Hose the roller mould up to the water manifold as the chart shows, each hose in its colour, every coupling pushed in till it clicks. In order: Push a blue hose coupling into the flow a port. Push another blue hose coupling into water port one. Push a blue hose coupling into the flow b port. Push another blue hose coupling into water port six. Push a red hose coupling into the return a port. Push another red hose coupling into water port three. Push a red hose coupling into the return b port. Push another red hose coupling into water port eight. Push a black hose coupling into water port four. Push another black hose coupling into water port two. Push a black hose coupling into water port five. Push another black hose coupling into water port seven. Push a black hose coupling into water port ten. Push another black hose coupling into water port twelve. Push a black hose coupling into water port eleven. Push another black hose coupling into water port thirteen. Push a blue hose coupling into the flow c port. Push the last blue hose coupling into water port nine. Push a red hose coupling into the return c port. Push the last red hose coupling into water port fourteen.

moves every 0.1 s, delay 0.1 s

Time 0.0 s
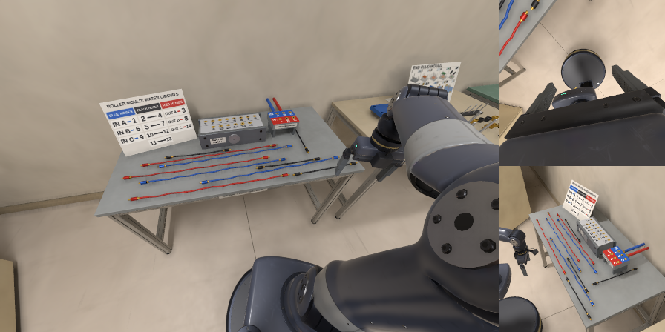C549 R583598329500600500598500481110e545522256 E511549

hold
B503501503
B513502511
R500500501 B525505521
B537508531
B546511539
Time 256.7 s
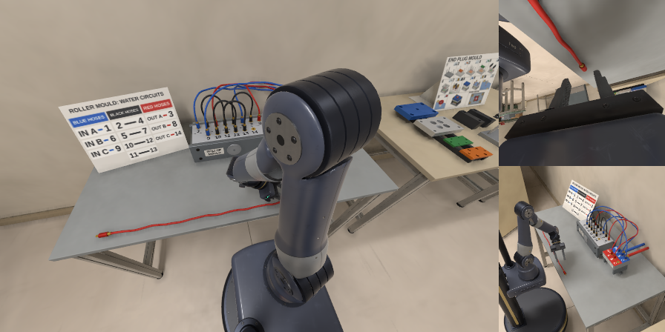C550 R534636333570571507490500599046e519525290 E489550

hold
hold
R500501500
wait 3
R509503501500498500484
R519507502500497500500
R528510502500496500500
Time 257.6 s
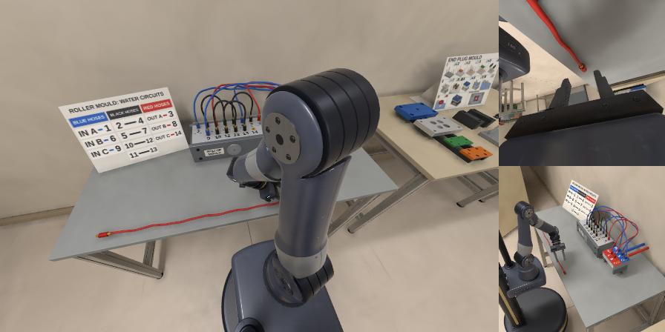C550 R536638334570571509488500599042e519525290 E489550

R532514502500495500500
R530518503500495500500
R524521503500496500500
R515520502500497500500
R507516500
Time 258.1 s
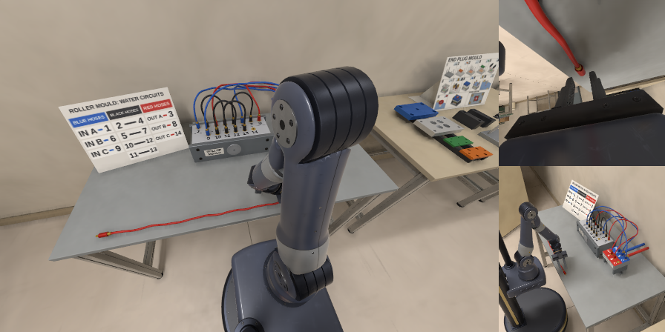C550 R551647335569571514480500598030e521527299 E489550

R502510500
R501505500
R501502500
hold
hold
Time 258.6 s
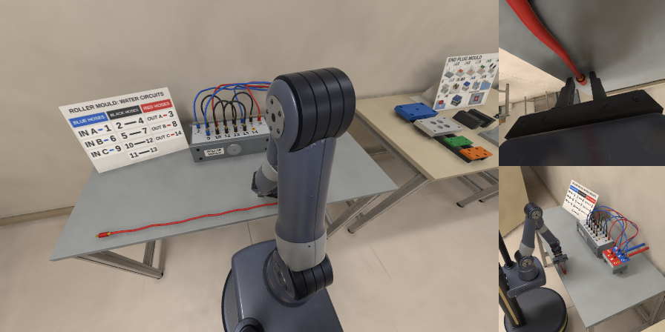C550 R552651335569570515479500598030e520529303 E489550

R501502500500500500470
hold
hold
hold
hold
hold
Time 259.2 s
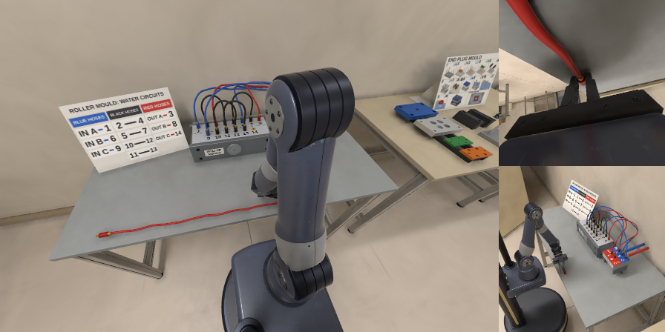C550 R552651336570570515479500598016e520529303 E489550

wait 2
R502490500500501501500
R502478500499502503500
R501469500499506506500
R501465501499510510500
R502466503499512512500
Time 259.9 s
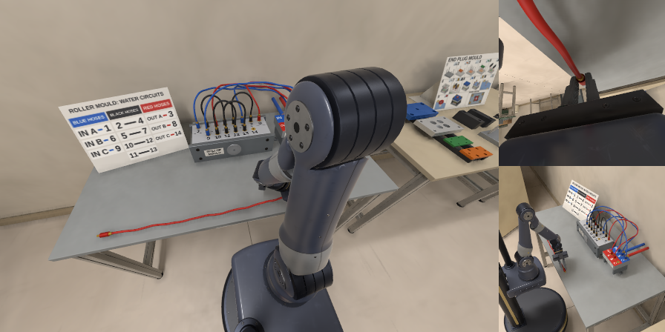C550 R552639336564577508488500599015e527523286 E489550

R504467506499513513500
R505468511499514513500
R507469514500514513500
R508473517501513513500
R509476521502513513500
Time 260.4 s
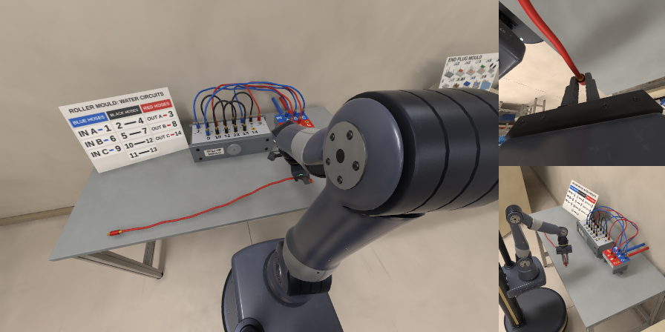C550 R555622342542590494513500599015e532522275 E489550

R511479524503514513500
R512482526503514512500
R513485527504513512500
R513487529505513512500
R513489529505513512500
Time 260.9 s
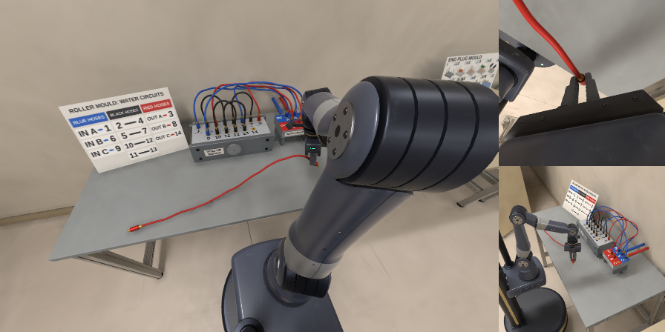C550 R561612356518598493537500593015e535523284 E489550

R513490529506513512500
R514489529507513512500
R513489529507513511500
R513489530508514511500
R513490529508514511500
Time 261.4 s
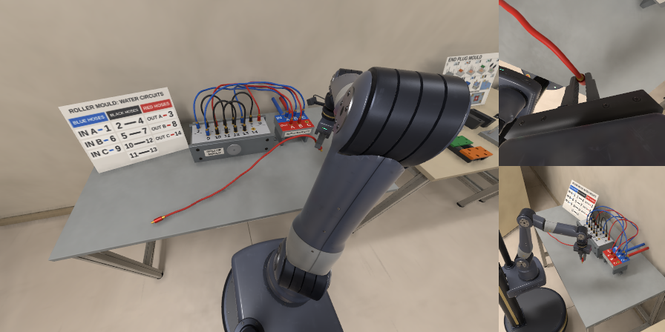C550 R568606372495600503559500581015e542526294 E489550

R513489528509513510500
R513489529510513510500
R512490529510513509500
R511491531510514509500
R510492531511514508500
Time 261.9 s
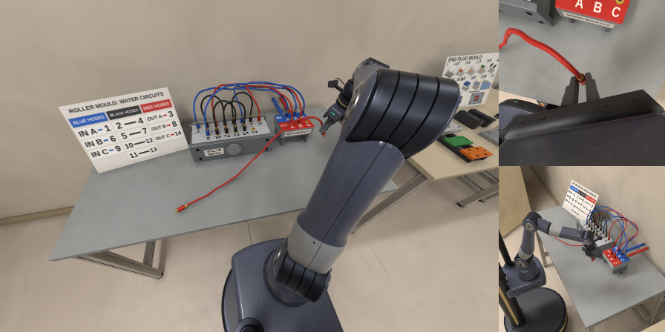C550 R574601389480595523577500563015e548529301 E489550

R508493531512513508500
R506494532512513507500
R505496533512513506500
R502498533512513506500
R499500533513514506500
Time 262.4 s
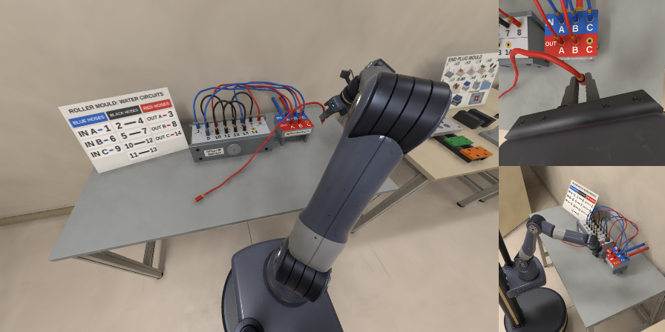C550 R578599407477585548591500542015e552532305 E489550

R496503533513514505500
R494506533513513504500
R492513537511510503500
R490521539508507501500
R492526531505504500500
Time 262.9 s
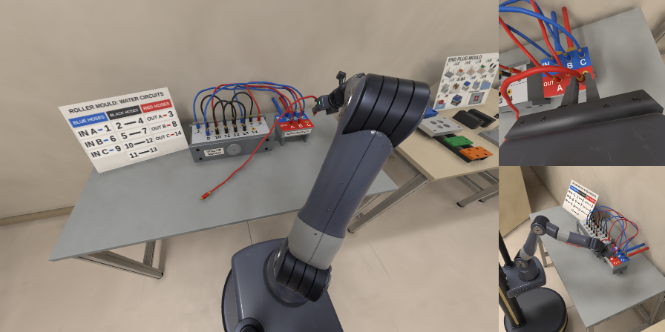C550 R574604426484572568597500523015e552536313 E489550

R495526518
R498521507
R498513502500500500500
R499506499
R499502499
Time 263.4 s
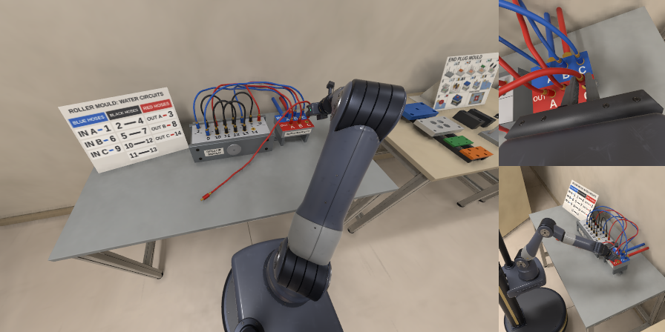C550 R573614432485570569598500521015e553539319 E489550

R500500499
hold
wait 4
R499498499
hold
hold
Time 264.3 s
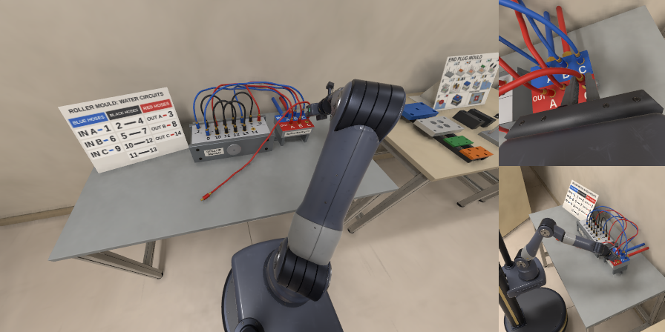C550 R573614432485570569598500521015e552539319 E489550

hold
R500503499
R501507499
R501507499
R500505499
R500504499
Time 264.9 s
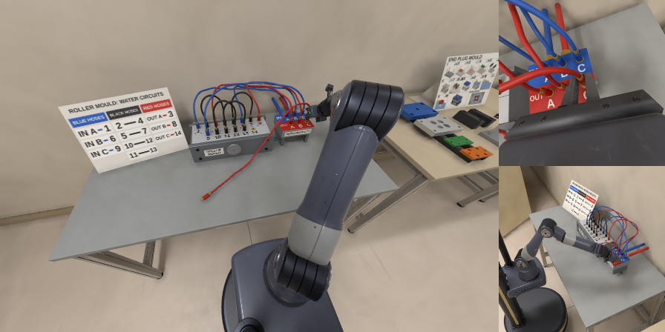C550 R573617432485570569598500521015e553540320 E489550

R500505499
R500505499
R499507500
hold
hold
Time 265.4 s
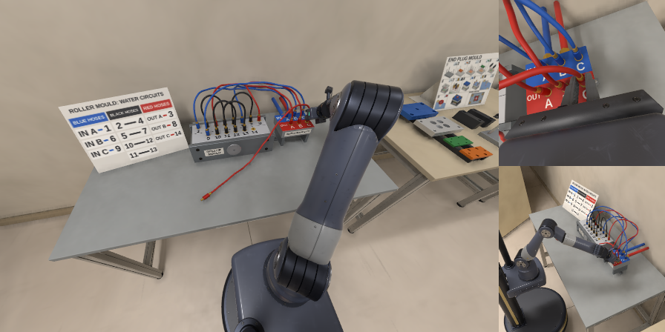C550 R573619432485570570598500521015e553541320 E489550

hold
R499507500
R499512500
R499515500
R499516500
R499514500
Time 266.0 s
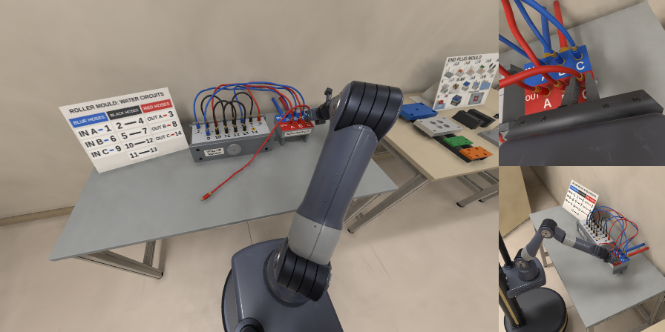C550 R573621432485569571598499521016e554541321 E489550

hold
R499509500
R499506500
hold
hold
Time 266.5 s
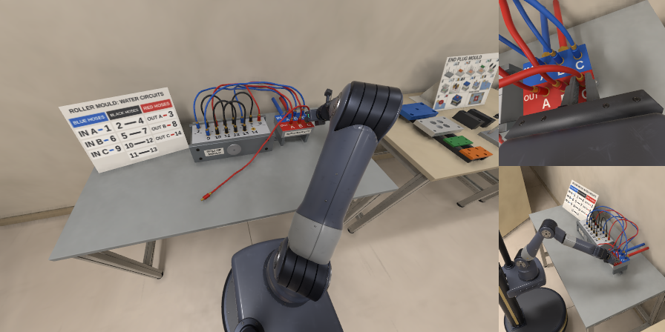C550 R573620432485569571598500521015e554541321 E489550

R499503499
R499500499498500500510
hold
hold
R500499499
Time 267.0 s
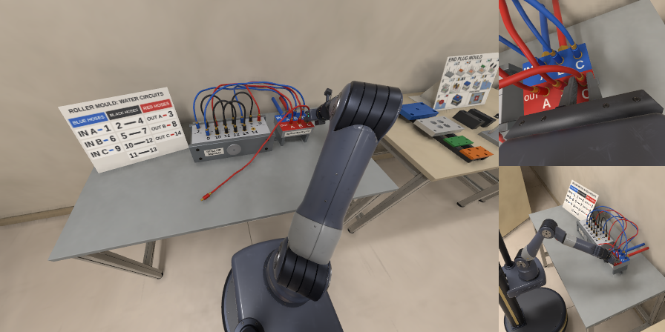C550 R573621431485570570598500521025e553541321 E489550

hold
hold
R502492490
R504485480
R507476470499501500500
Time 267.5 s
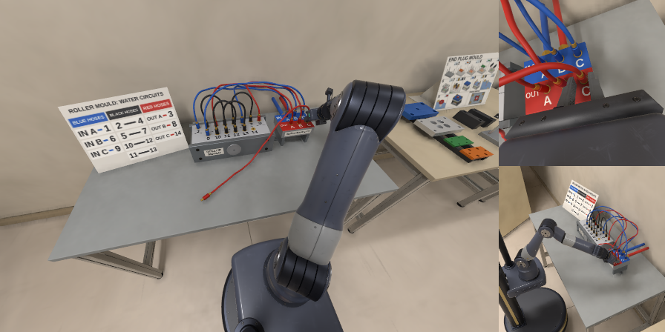C550 R574618427485570569598500521025e553538317 E489550

R508470464496502499500
R508464462492505498500
R506461462487508498521
R500463460484509498500
R491467459483510499500
